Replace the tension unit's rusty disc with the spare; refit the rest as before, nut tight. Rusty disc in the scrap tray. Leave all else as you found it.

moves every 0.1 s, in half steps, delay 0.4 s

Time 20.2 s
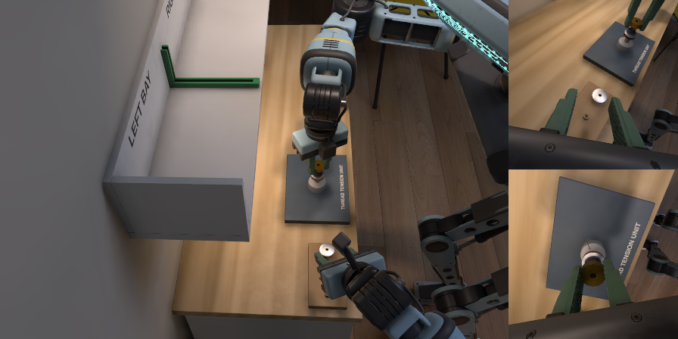C552 R524734432500600500587500549027e548685505 L526728374474562574594500533042e597724290

R502500502502386498500
R502500500503386497500
R502500500503386497500
R502500500502386498500
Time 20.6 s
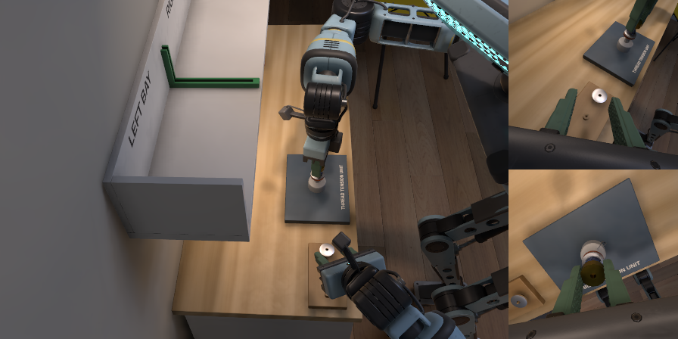C552 R524734432499600499522501597027e548686505 L526728374474562574594500533042e597724290

R502500500502386498500
R502500500502388498500
R502500500500388498500
R502500500500388498500
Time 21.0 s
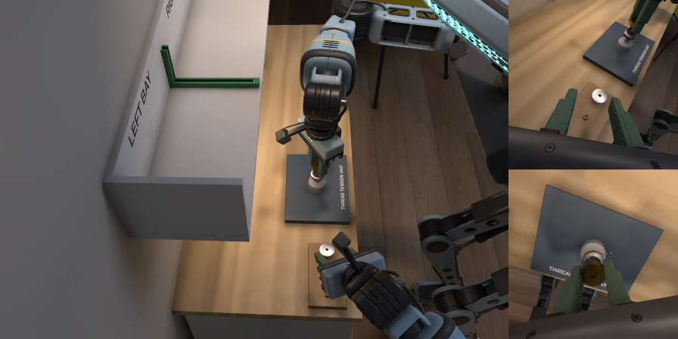C552 R524734432500600499442500582027e548687505 L526728374474562574594500533042e597724290

R502500500500388498500
R502500500500388498500e500496500
R502500500500386498500
R504500501502386498500
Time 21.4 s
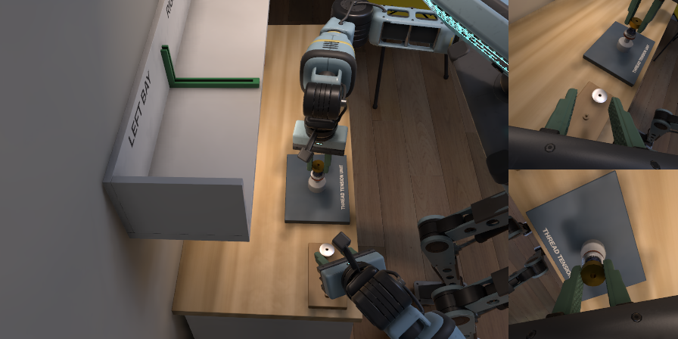C552 R524734432500600500401500512027e548688505 L526728374474562574594500533042e597724290

R504500501502388498500
R504500501502388498500
R504500501503388497500
R504500501503388497500
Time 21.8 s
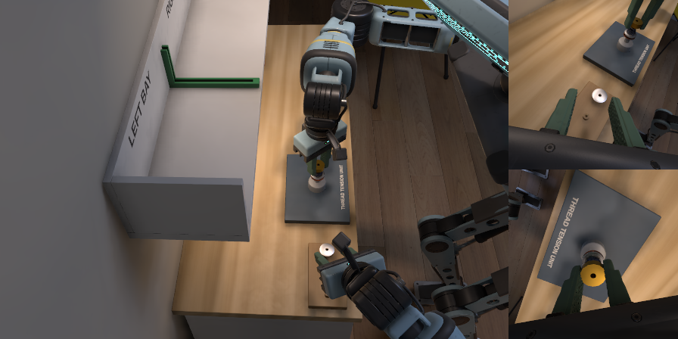C552 R524734432499600499425499434027e548688505 L526729374474562574594500533042e597724290

R504500501502388498500
R504500501502386498500
R504500501502394498500
R504500501502434498500
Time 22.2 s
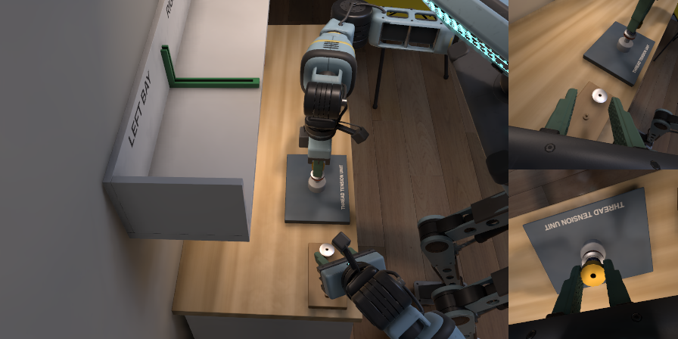C552 R524734432499600499499499400027e548689505 L526728374474562574594500533042e596724290

R504500501502476498500
hold
hold
R504500501502500498510
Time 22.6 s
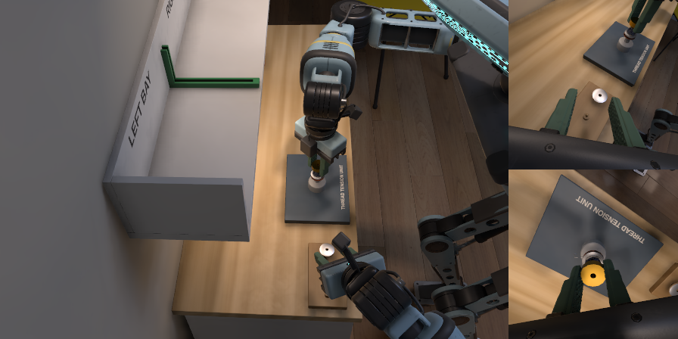C552 R524734432499600499572499431027e547690505 L526728374474562574594500533042e597724290

hold
R500498500502502500500
hold
R498500502500508500500
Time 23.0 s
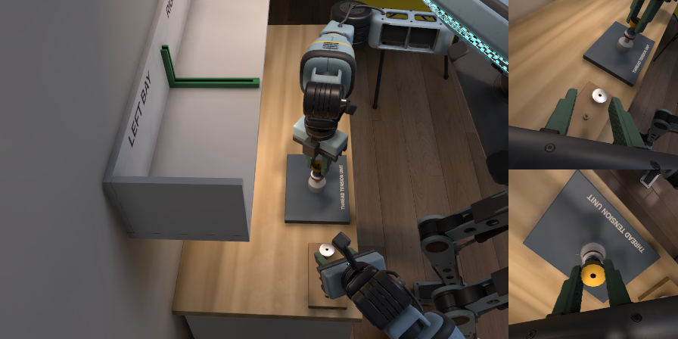C552 R524734432500600499579500439027e547690505 L526729374474562574594500533042e597724290

R500500502500546500500e500492500
R500500500500588500500
R500500500500608502500
R500502500500612502500
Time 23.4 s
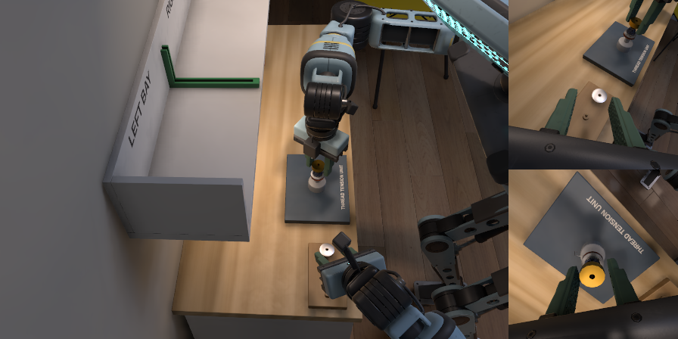C552 R525733432500600500579500439037e547690505 L526728374474562574594500533042e597724290

R500500500500612500500
R500500500500612500500
R500500500500612502500e500492500
R500500500500612502500
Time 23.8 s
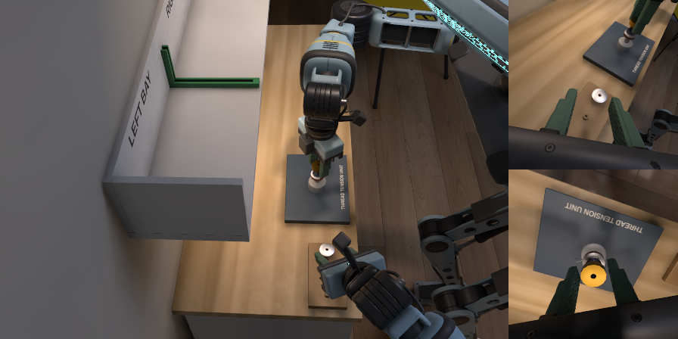C552 R524733432500600500536500407037e547689505 L526728374474562574594500533042e596724290

R500500500500612502500
R500500500500612502500
R500500500500612500500
R500500500500612500500
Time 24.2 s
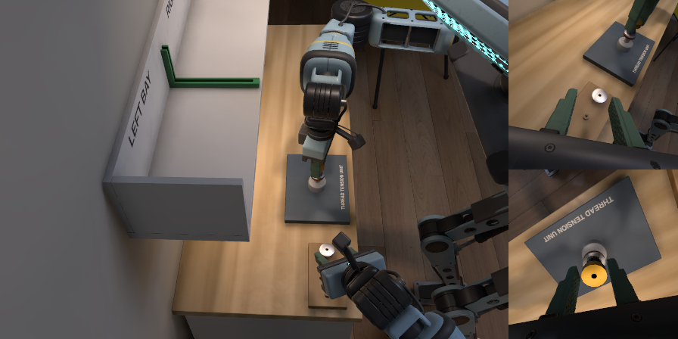C552 R524734432500600500455500411037e547689505 L526728374474562574594500533042e596724290

R500500500500612502500e502490502
R500500500500612502500
R500498500500612502500
R500502500500614500500
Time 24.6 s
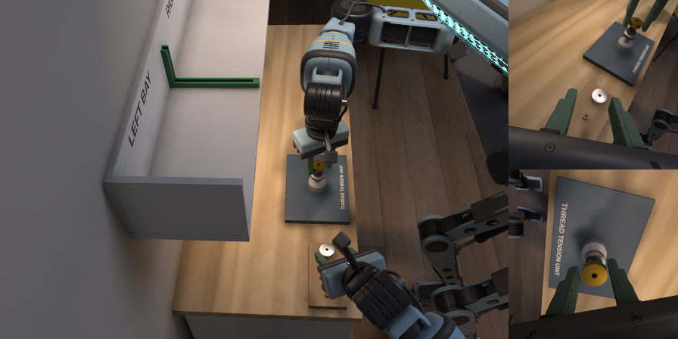C552 R524734432500600500404500473037e547688505 L526728374474562574594500533042e596724290

R500500500500614500500
R500500500500612500500
R500500500500612502500
R500500500500612502500e500486498
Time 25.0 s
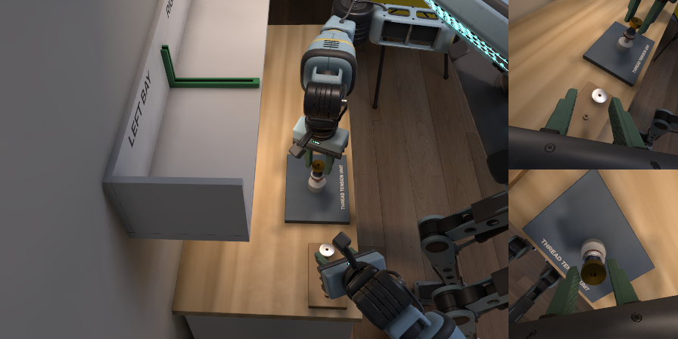C552 R524734432500600500416500554037e548687505 L526728374474562574594501533042e597724290

R500500500500612500500
R500500500500612500500
R500500500502612502500
R500498500502612502500
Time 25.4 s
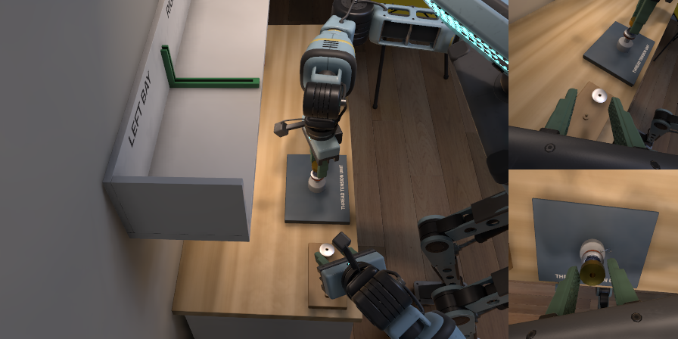C552 R524734432500600500484500599037e548687505 L526728374474562574594500533042e597724290

R500500500500612502500
R500500500500606500463
R500500500500572500500
R502500500500534500500
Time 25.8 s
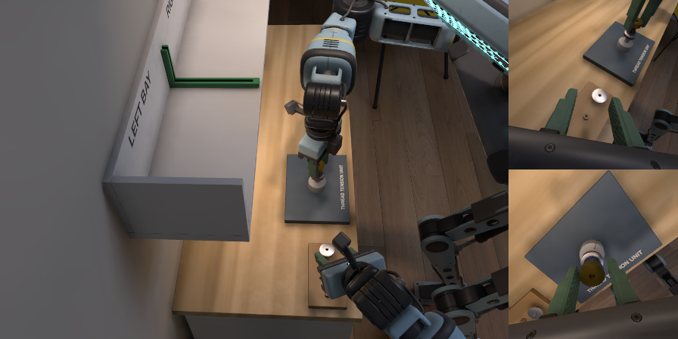C552 R524734432500600500563500578037e548685505 L526728374474562574594500533042e597723290

R502500500500506500500
R502500500500484500500
R502500500500444498500
R502500500500406498500
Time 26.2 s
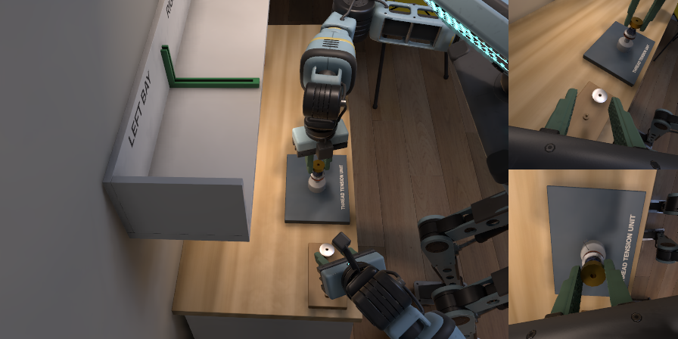C552 R524734432500600500598500518028e548684505 L526729374474562574594500533042e597723290

R502500500500390498500e501500504
R502500500500388498500
R502500500500386498500
R502500500500386498500
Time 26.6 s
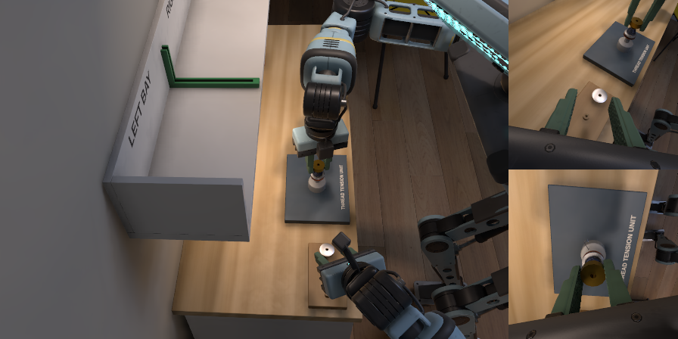C552 R524734432500600500595500531028e548684505 L526728374474562574594500533042e597723290

R502500500502386498500
R502500500502386498500
R502500500500386498500
R502500500500386498500
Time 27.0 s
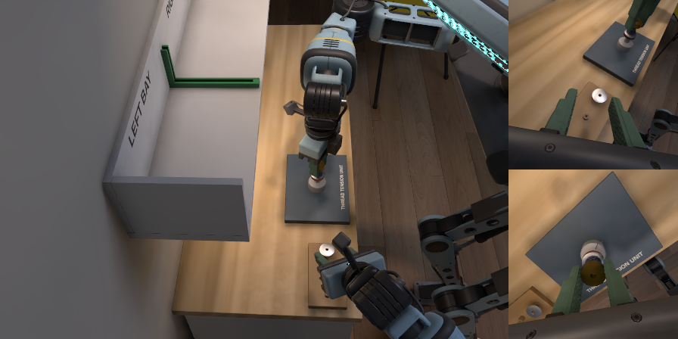C552 R524733432500600499542501591028e548685505 L526728374474562574594500533042e596724290

R502500500500388498500
R502500500500388498500e500498500
R502500500500386498500
R502500500500388498500
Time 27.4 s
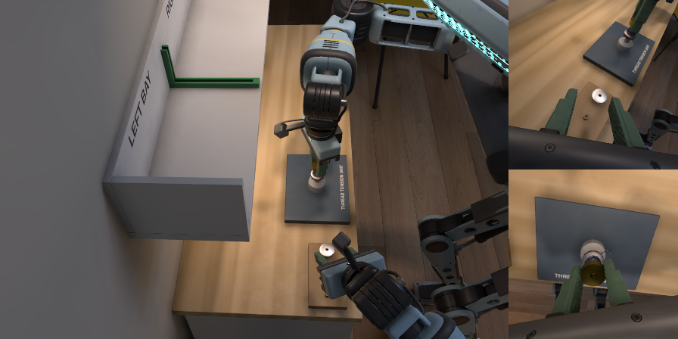C552 R524733432500600500460500592028e548687505 L526728374474562574594500533042e596724290

R502500500500388498500
R502500500500388498500
R502500500500388498500
R502500500500388498500
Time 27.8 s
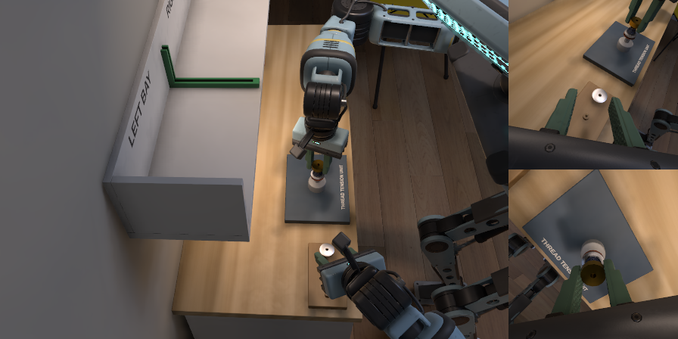C552 R524733432500600500405500532028e548687505 L526729374474562574594500533042e596724290

R502500500502386498500
R502502500502388498500
R502502500503388497500e499498496
R502502500501388496500
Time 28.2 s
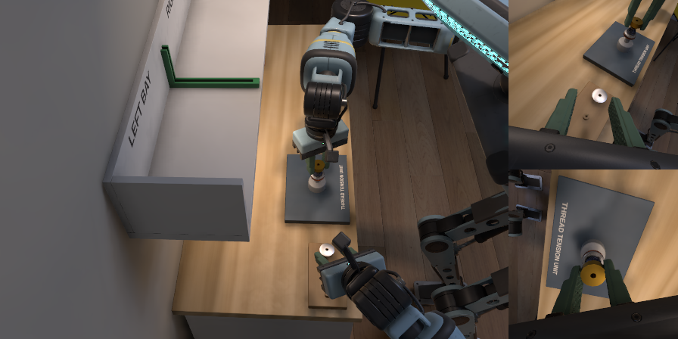C552 R524733432499600499413499451028e548688505 L526728374474562574594500533042e596724290

R502502500500388498500
R502502500500388498500
R502502500500388498500
R502502500500394498500
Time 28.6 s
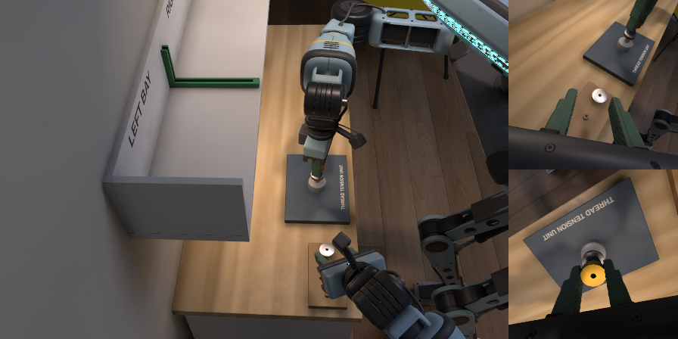C552 R524733432500600500478500402027e547689505 L526728374474562574594500533042e596724290

R502502500500434498500
R502502500502476498500
hold
hold
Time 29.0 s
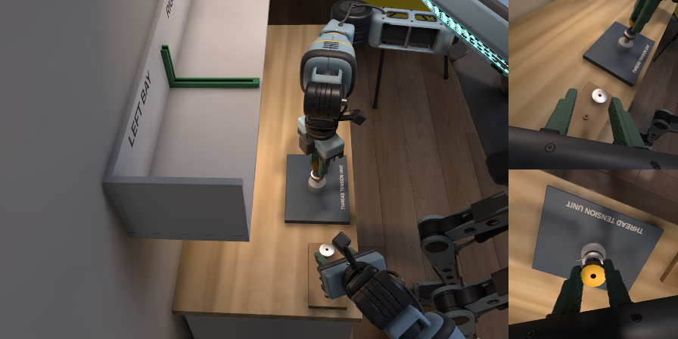C552 R524733432499600500557500418027e547690505 L526728374474562574594500533042e596724290

R502502500500500500510
hold
R500498500
hold
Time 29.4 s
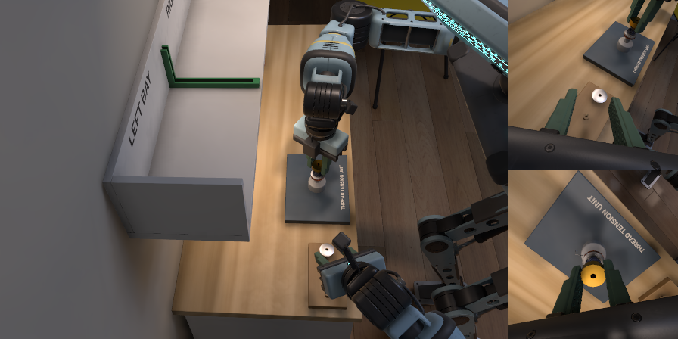C552 R524733432500600500579500439027e547690505 L526728374474562574594500533042e596724290

R498498500500508500500
R500500500500548500500
R500500500500588500500e500494500
R500500500500608500500
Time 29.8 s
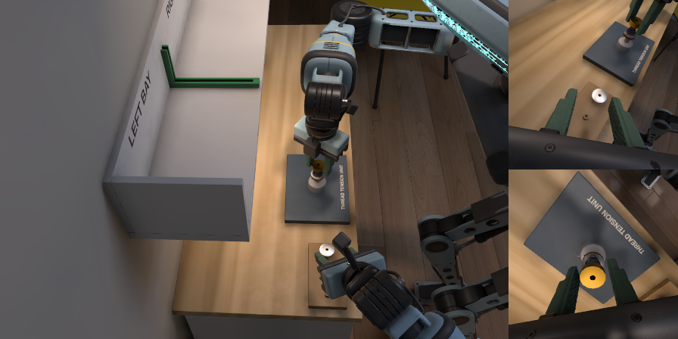C552 R525733432500600500579500439037e547690505 L526728374474562574594500533042e596724290

R500500500500612500500
R500502500500612502500
R500500500500612502500
R500500500500612500500e502490502
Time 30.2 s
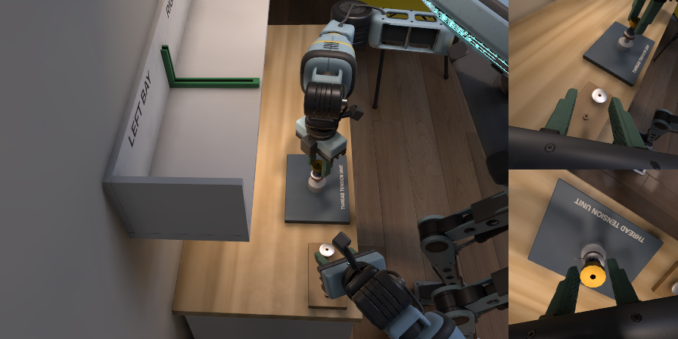C552 R525733432500600500554500416037e547690505 L526728374474562574594500533042e596724290

R500500500500612500500
R500500500500612502500
R500500500500612502500
R500500500500612502500
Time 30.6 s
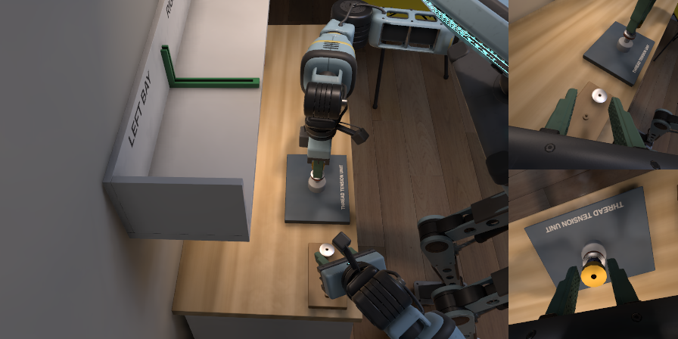C552 R524733432500600500475500403037e547689505 L526728374474562574594500533042e596724290

R500500500500612502500
R500500500500612500500
R500498500500612500500
R500500500500612502500e500492500
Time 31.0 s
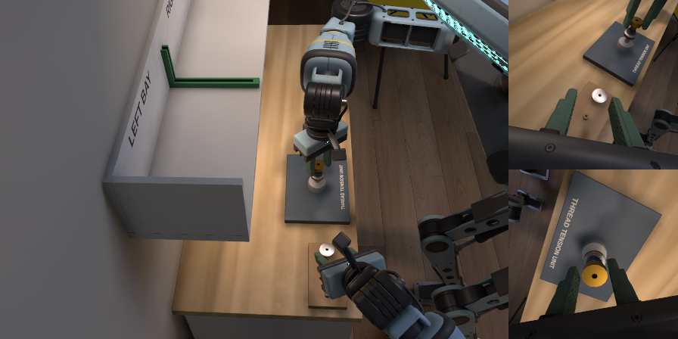C552 R525733432500600500411500454037e548688505 L526728374474562574594500533042e597724290

R500500500500612502500
R500500500500614500500
R500500500500614500500
R500500500500612500500
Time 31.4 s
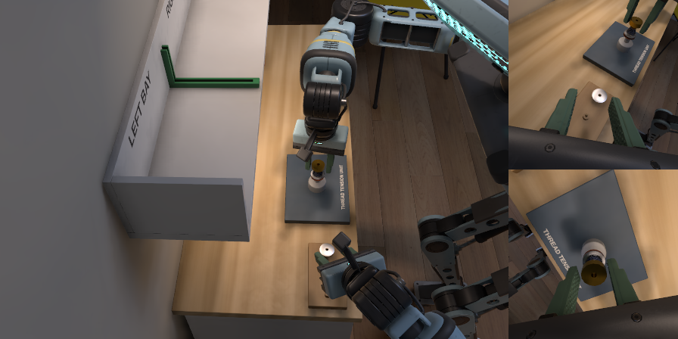C552 R525733432500600500406500535037e548688505 L526728374474562574594500533042e597724290

R500500500500612502500e500488498
R500500500502612502500
R500500500500612502500
R500502500500612500500
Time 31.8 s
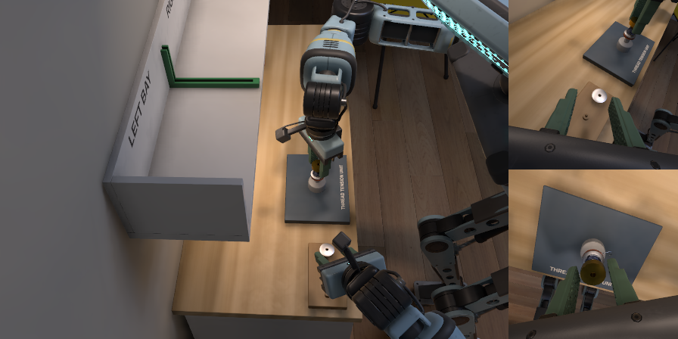C552 R525733432500600500464500593037e548687505 L526728374474562574594500533042e596724290

R500500502500612500500
R500500500500612500500
R500500500500606502463
R500500500500572502500e502490502
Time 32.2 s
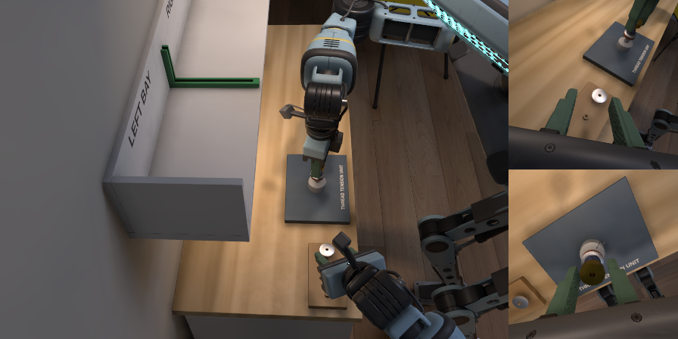C552 R525733432500600500545500589037e548685505 L526728374474562574594500533042e596724290

R500500500500534500500
R502500500500506498500
R502500500500484498500
R502500500500444498500
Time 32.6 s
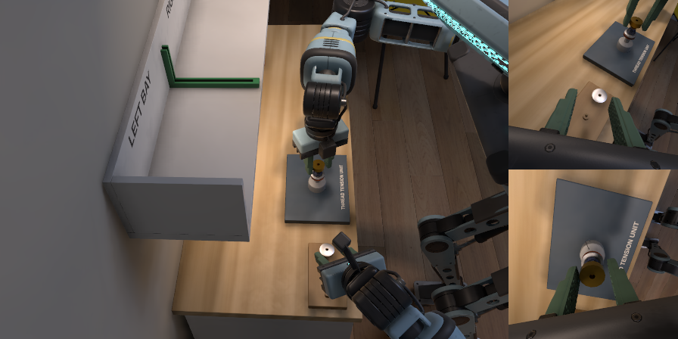C552 R524733432500600500596500528036e548684505 L526728374474562574594500533042e596724290

R502500500500406498500
R502500500500390498500
R502500500500388498500
R502500500502388498500
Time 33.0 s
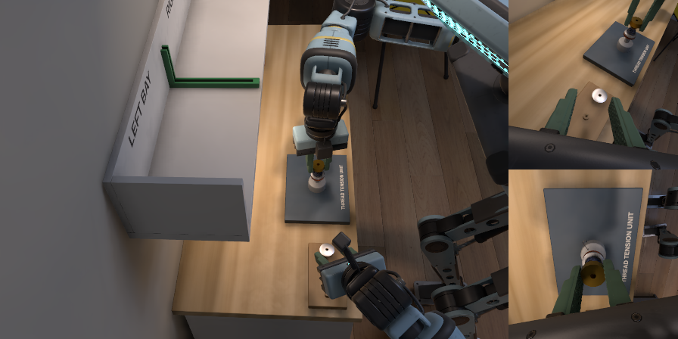C552 R524733432500600500598500518027e548683505 L526728374474562574594500533042e596724290

R502500500502386498500
R504500501503386497500e499500496
R504500501503388497500
R504500501502388498500
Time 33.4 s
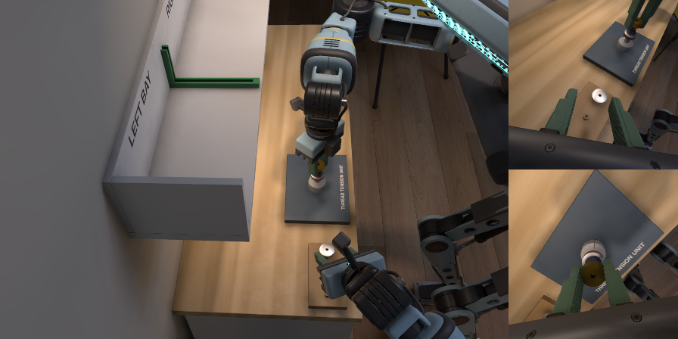C552 R524733432499600499560501580027e548685505 L526728374474562574594500533042e596724290

R502500500502386498500
R502500500502386498500
R502500500502386498500
R502500500502388498500
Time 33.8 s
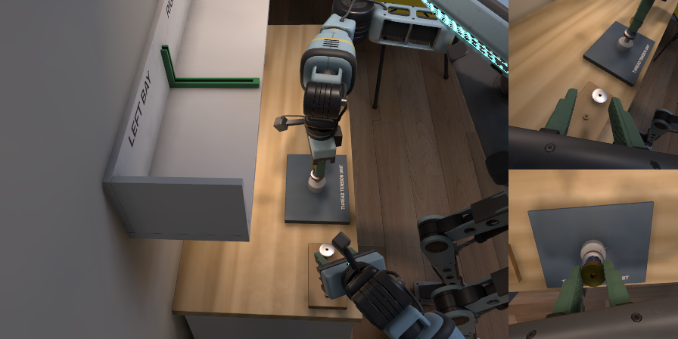C552 R524733432499600499481501598027e548686505 L526729374474562574594500533042e596724290

R502500500502388498500e500494498
R502500500502388498500
R502500500502388498500
R502500500502388498500
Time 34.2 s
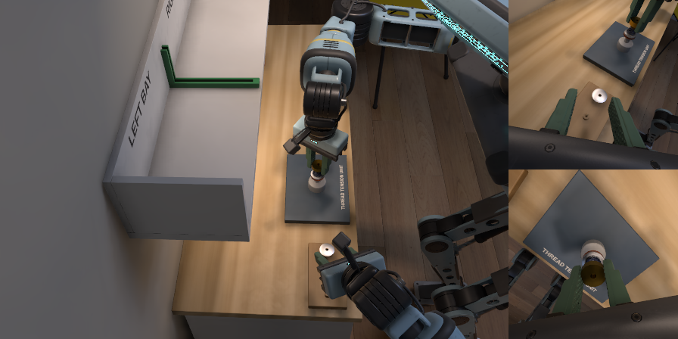C552 R524733432500600499414500551027e548688505 L526728374474562574594500533042e596724290

R502500500500388498500
R502500500500388498500
R502500500502386498500
R502500500502386498500
